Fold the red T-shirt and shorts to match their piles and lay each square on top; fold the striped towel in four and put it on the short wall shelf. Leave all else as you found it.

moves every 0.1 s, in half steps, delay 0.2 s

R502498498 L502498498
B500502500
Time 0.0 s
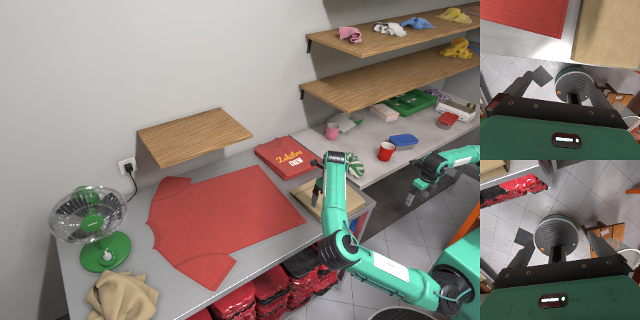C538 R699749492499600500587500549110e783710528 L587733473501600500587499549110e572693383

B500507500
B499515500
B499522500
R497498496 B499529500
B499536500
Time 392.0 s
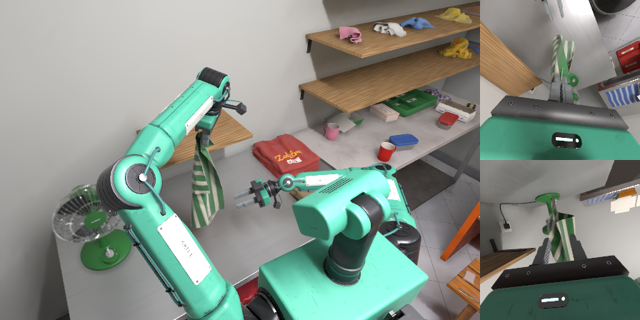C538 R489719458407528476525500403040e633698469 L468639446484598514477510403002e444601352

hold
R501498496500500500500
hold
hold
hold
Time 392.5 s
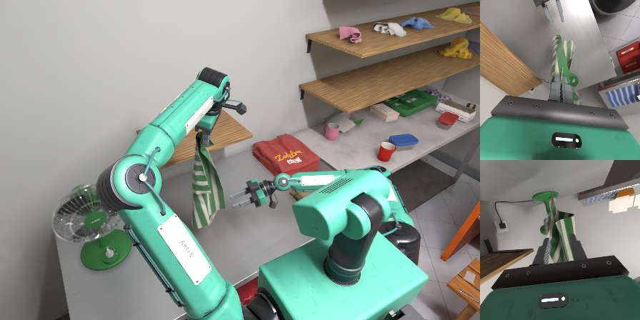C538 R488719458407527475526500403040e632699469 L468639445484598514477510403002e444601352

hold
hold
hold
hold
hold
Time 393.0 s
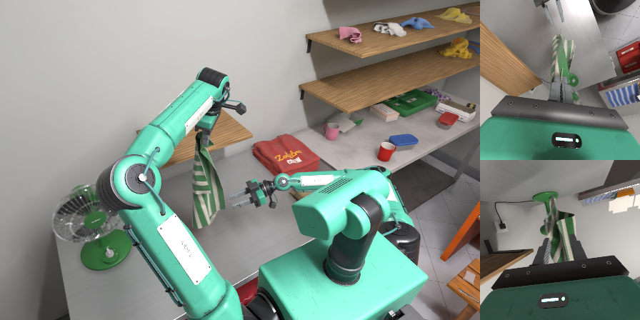C538 R488719458407527475526500403040e632699469 L468639446484598514477510403002e444601352

hold
hold
hold
R489502494
R474508492
R468510491
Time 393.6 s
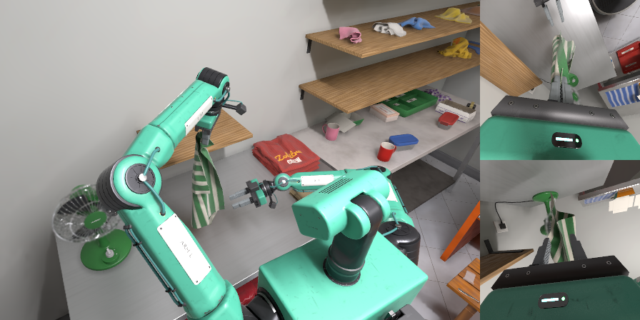C538 R488719458407527475526500403040e632699469 L468639446484598514477510403002e444601352

R468510491
R470508491
R470508491
R470508491
R472508490
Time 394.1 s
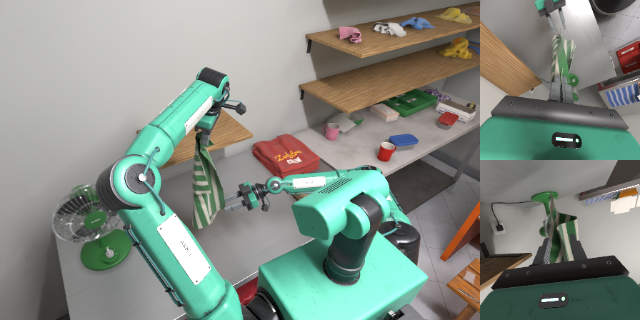C538 R479722457407527475526500403040e622700471 L468639446484598514477510403002e444601352

R485504494
R495500497
hold
R501498496
hold
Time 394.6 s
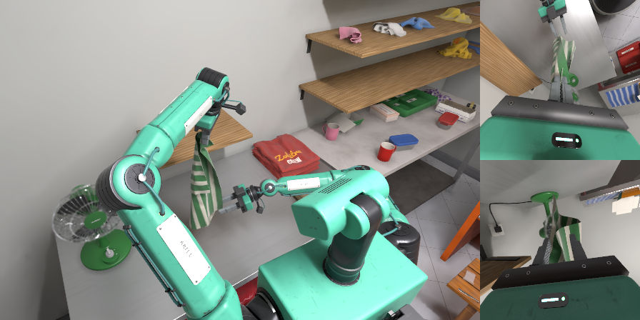C538 R475724456407527475526500403040e618700471 L468639446485598514477510403002e444601352

hold
hold
hold
hold
hold
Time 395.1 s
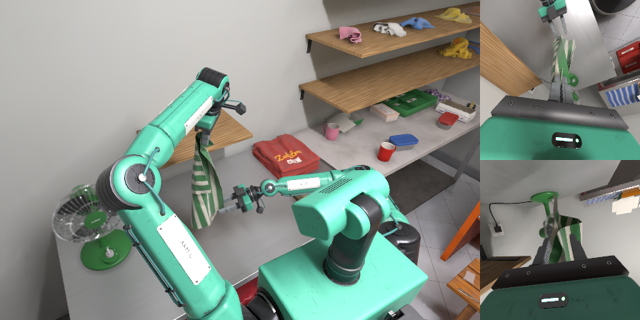C538 R475724456407527475526500403040e618700471 L468639445485598514477510403002e444601352

R502498498500500500486
hold
hold
hold
R499498496500500500487
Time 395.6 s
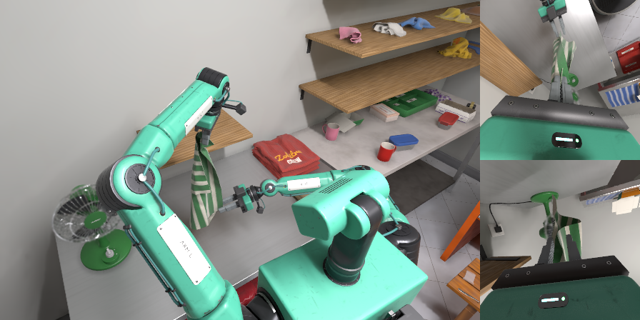C538 R475724456407527475526500403026e619700471 L468639446484598514477510403002e444601352

hold
hold
hold
R500498498500500500487
hold
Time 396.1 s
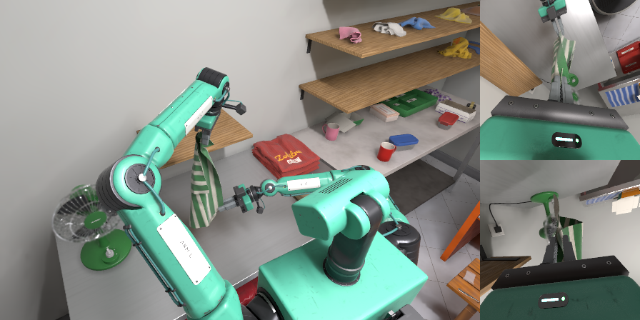C538 R475724455407527475526499403013e618700471 L468639446484598514477510403002e444601352

hold
hold
hold
hold
hold
hold
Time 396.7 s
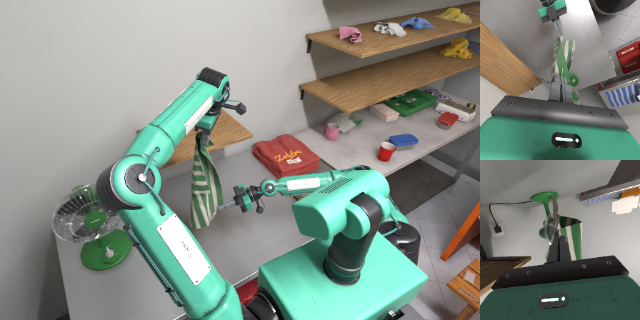C538 R475724456407527475526499403002e618700471 L468639446484598514477510403002e444601352

R502496498
hold
R502498498
hold
hold
hold
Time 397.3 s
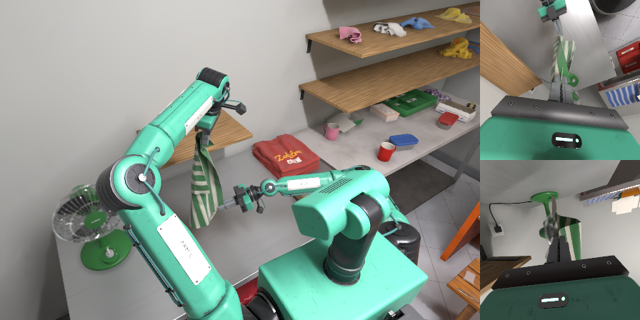C538 R475724456407527475526499403002e619700471 L468639445484598514477510403002e444601352

hold
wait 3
Re499524494
Re500546488
Re501556484
Re497560480
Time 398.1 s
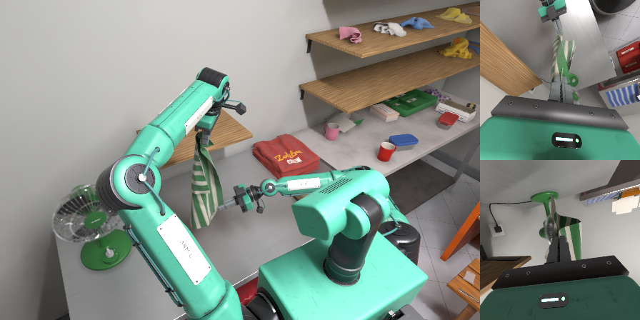C538 R475724456407527475526499403002e619705470 L468639445485598514477510403002e444601352

Re496560478
R519494505501508496500e517520491 L490504491502500498500
R546488519502520489500e546464507 L479512485505498493500
R561484527504528485500e558442509 L473518482507498491500
R563480524501528484500 L472520480507498491500
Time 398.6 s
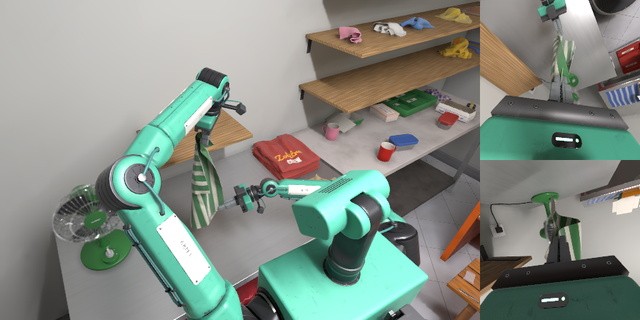C538 R478723457407530479522499402002e624710467 L467640445486598515477511403002e441602350

R559480527501528484500 L475522482505498491500
R554478532503528483500 L475524484505496491500
R549476528507518481500 L475524486507496491500
R544476523515504477500 L477524485508498489500
R542476520518494475500e516438510 L479526485508498489500e468522475
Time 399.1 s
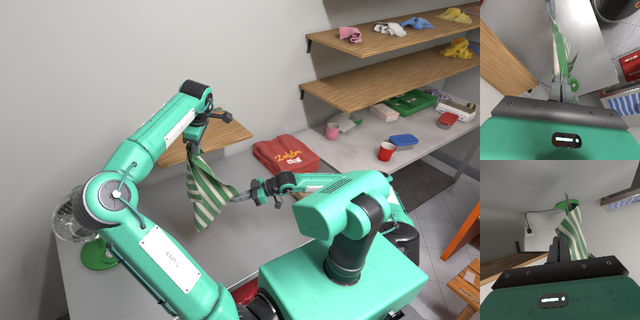C538 R492719464409542501499500400002e635704467 L460646441493598519480517403002e433606344

R540472520520492472500 L481528485508498487500e470524475
R540470520518492473500 L484528486508498487500
R539470518518492475500 L484530488508498487500
R537468518518490475500 L486532490508498487500
R535464517514488473500 L489534492508498487500
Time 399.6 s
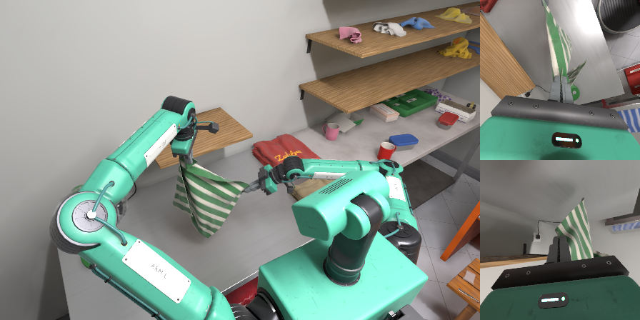C538 R505711471422562508503517401002e640687468 L454655438504596527485527405002e422614335

R535460517510486472500 L490538491506496487500
R535458517508486472500 L490542491506496485500
R533458515506484473500 L493544493505498483500
R531456513505484471500 L495546495505498483500
R529450514505484471500 L499550496505496483500
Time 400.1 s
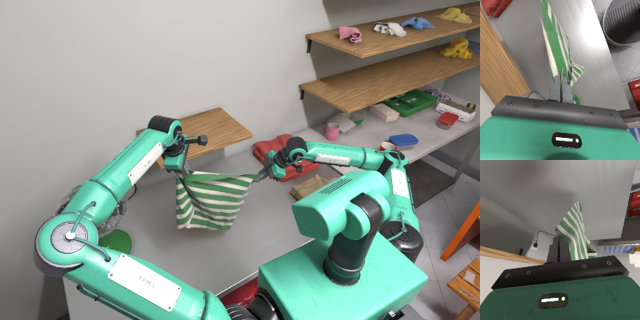C538 R514702476439579507520525405002e639676469 L451665436516593533492534406002e414623330

R529444514506484473500 L502554498505496483500
R526442512506484473500 L506558499505498483500e479536497
R524442510506484473500 L511558502503498483500e482532501
R515458506503488481500 L509542503502498488500
R506480501501494492500
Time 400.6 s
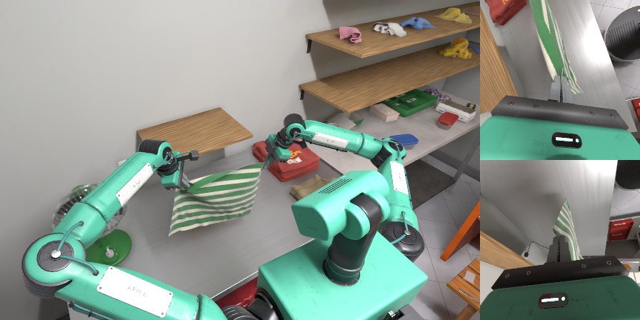C538 R521690480458591504538522410002e633667470 L451679436528588537499539408002e409631327

hold
L504496497
hold
hold
hold
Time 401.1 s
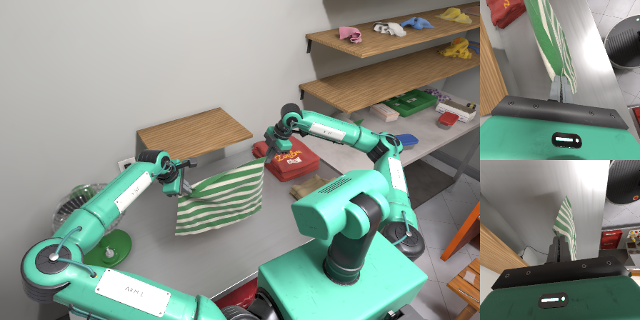C538 R523684481466594503545519413002e629662471 L452684437533586538502539408002e407635327

R502500500
hold
R502500498
hold
hold
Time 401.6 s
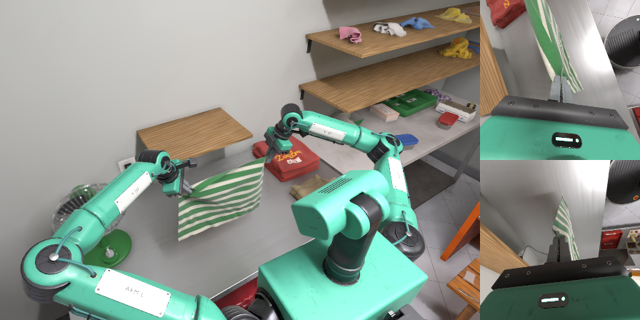C538 R523684481466594503545519413002e630663471 L452684437533587538502539408002e407635327

hold
hold
hold
hold
hold
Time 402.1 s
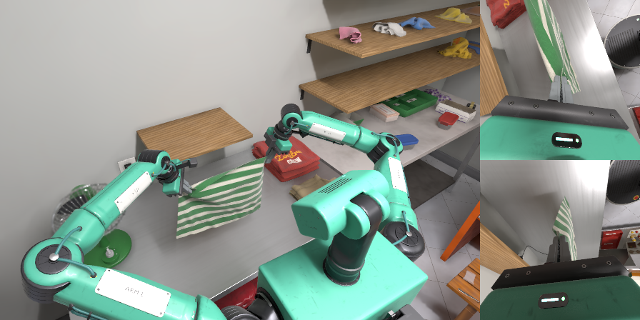C538 R523685481466594503545519413002e630663471 L452684437533587538502539408002e407635327

hold
hold
hold
hold
hold
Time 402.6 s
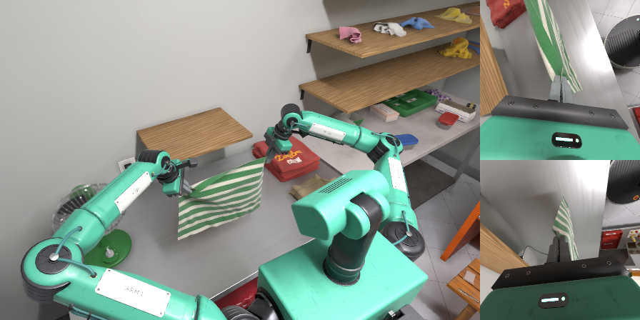C538 R523685481466594503545519413002e630663471 L452684437533587538502539408002e407635327

hold
hold
hold
hold
hold
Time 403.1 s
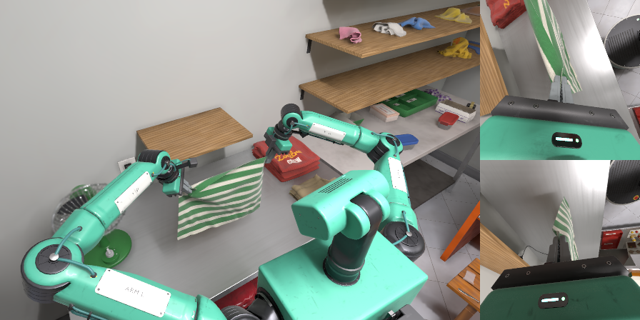C538 R523685481466594503545519413002e630663471 L452684437533587538502539408002e407635327

hold
hold
hold
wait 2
R493504532506500499500 L493506532505506507500
R482512566512500498500 L484516563510512515500
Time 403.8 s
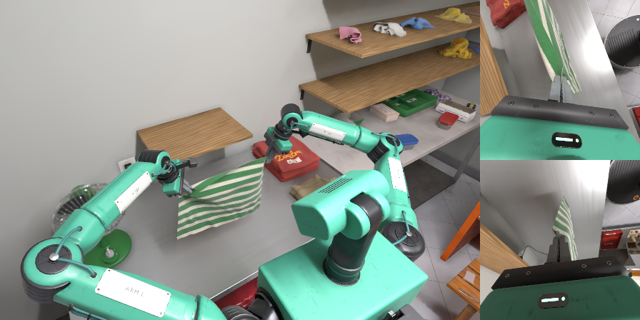C538 R523685481466594503545519413002e630663471 L452684437533587538502539408002e407635327

R477522583516498497500e467502507 L481526580513514518500
R477528581518498499500e472500505 L478528579513514518500
R477530571518500499500e472504505 L477532569515516520500
R477534560518500499500e469514507 L475536559516516522500
R476538551514500500500 L474540549511514520500
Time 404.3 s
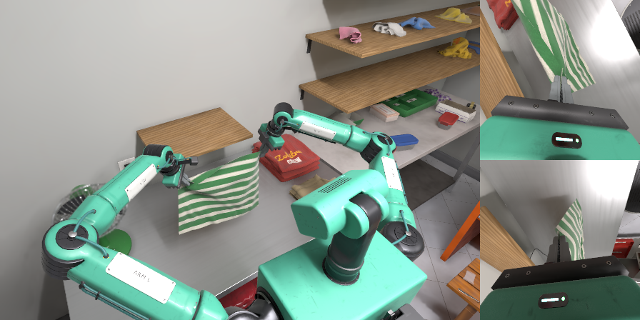C538 R517691501468593515546529416002e623663472 L446691456525587543484547413002e410637342

R477544542510500500500 L476544540509514517500
R479548536508500499500 L478548536508514515500
R480550530508500499500 L479548530507514515500
R486552525508500499500 L482550523507514515500
R490554516508500499500 L488552514509518517500e502522524
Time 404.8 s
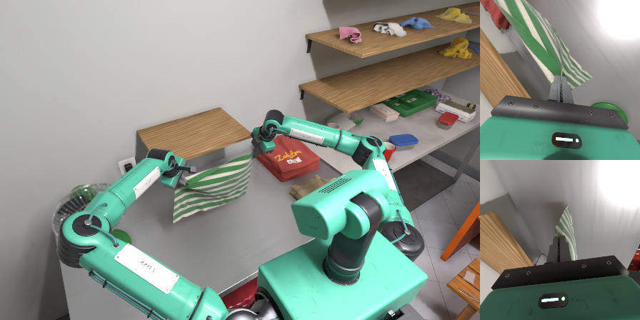C538 R511702512469592522547535419002e617667473 L440703467518587547467550420002e410641350

R502550500506500501500 L500548498508524515500
R511540482 L511542480508530509500
R521534470502500502500 L517534469507530505500
R524530464502500502500 L522532462507530505500
R526534461 L524532460507530503500
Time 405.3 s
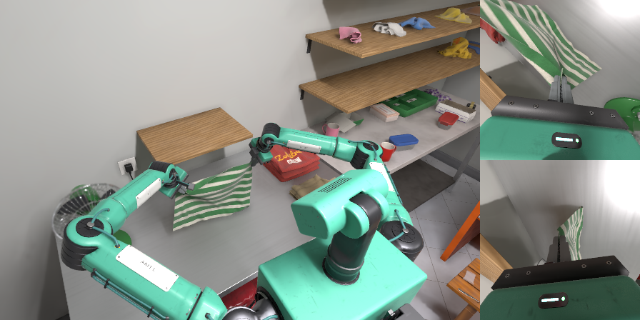C538 R511715513469591527546539421002e617673474 L439716468518585549445550433002e409647353

R528536463500500502500 L524536460504530499500
R526536463 L524538460504530497500
R526536461 L526538459504528497500
R526536459 L524536460504526497500
R526538459502498502500 L525536457504526497500
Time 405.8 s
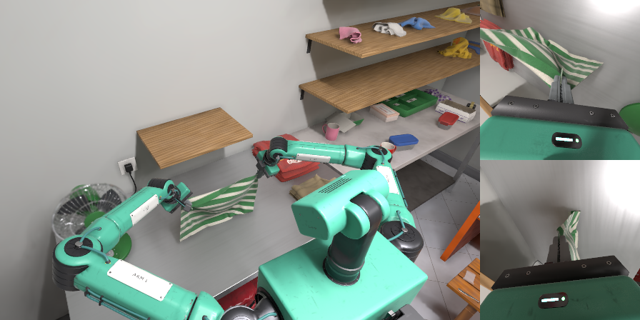C538 R517725503468590528546541421002e626678472 L445726457531583546429552453002e404656346

R528538461 L526536459504526497500
R526538461e523514492 L526538459502526498500
R526540463500500502500e523514492 L524540460499524496500
R524540464e523514492 L524540462499522496500
R526540463 L522542462499522494500
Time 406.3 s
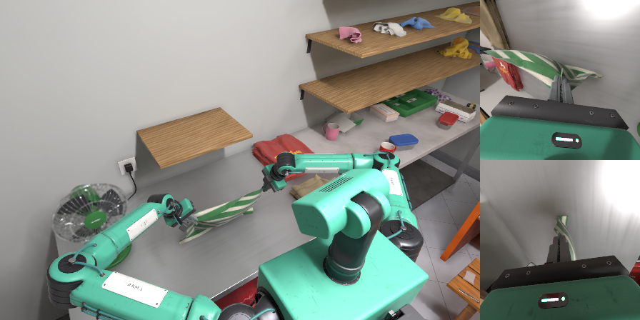C538 R524735493467590529546542422002e635682470 L452736447543581539421555473002e401665341

R524536464502500502500 L522538464499522494500
R524540464 L524542462497520494500e498528500
R524542462502500502500 L524540462499520496500e501526504
R524540464 L522540462499520496500e498526500
R524542464500500502500 L522540462497520494500e500530502
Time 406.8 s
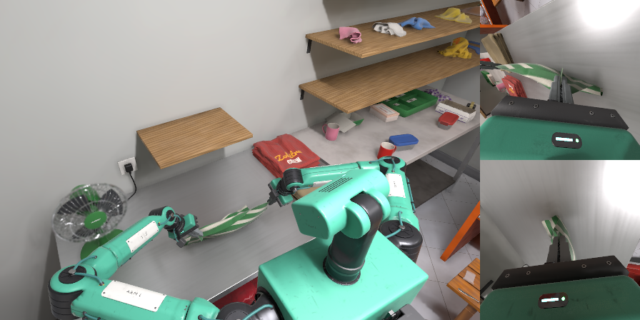C538 R531748483465589530545544422002e643687467 L458749436554579528420559489002e399675338

R521536466 L521536466497518496500
R523540466502500502500 L521540466497516496500
R521536466503500504500 L521538466497514496500
R521538466 L521540466498514498500
R523538466502500502500e513514490 L521538466498514498500
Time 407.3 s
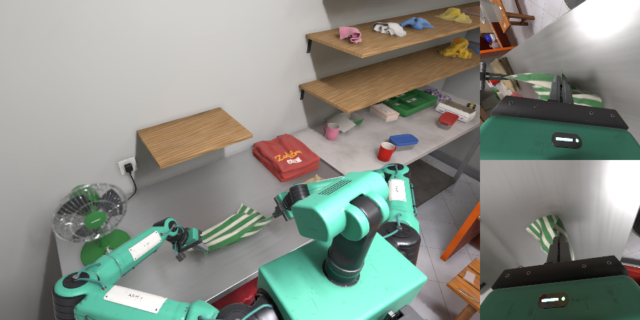C538 R536758475464588531545545423002e647693465 L463759428560578518421561500002e399681338

R523538468 L521538466497514496500
R521536466502500502500 L522536464497516496500
R521536466 L522534464498516498500
R519528469 L519526469498512498500
R518522473500500502500 L518524471498508500500
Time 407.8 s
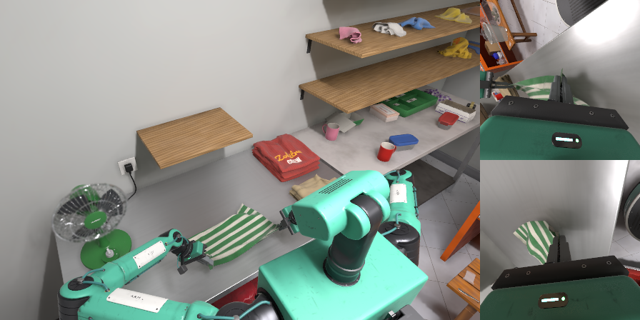C538 R542770465463587532544547423002e652699461 L469770418564577506423563510002e400687339

R518520475 L516520473500506500500
R518518473 L516520473500506500500
R518518473 L516518473500506500500
R518516475 L516514473500508500500
R511508482 L509508482
